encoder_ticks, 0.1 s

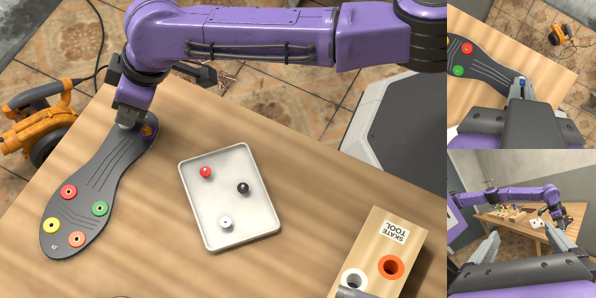R joints 155 82 13 110 26 -69 94, 458 -229 977, 15 99 -7, 99 -15 0, 94. L joints 90 -8 70 25 84 74 159, 715 8 795, 30 -12 -95, -53 -84 -7, 10. Torso joints 627. Camera 757 623 1738, -14 -47 -87, -94 35 -3
3806,2977,2194,3302,2344,1262,3122,94,3069,1959,2848,2327,2998,2894,3852,10,627

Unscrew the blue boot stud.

3805,2977,2194,3302,2344,1262,3120,94,3069,1958,2847,2327,2997,2890,3835,0,628
